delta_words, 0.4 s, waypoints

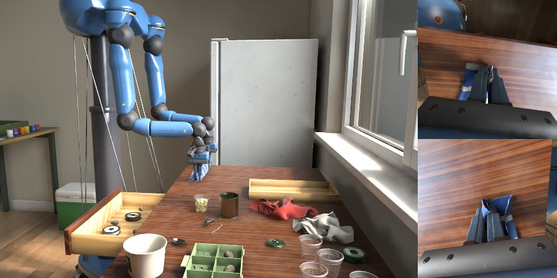R -50 451 1547, 0 100 0, -98 0 18, 8. L -8 451 1790, -1 100 0, 98 1 -18, 10. Base. Camera 1215, 0 17 99, 100 0 0

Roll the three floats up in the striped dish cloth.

R right 2 up 14 tipright 2 close 3 L right 1 up 13 tipright 2 close 3 B500500500
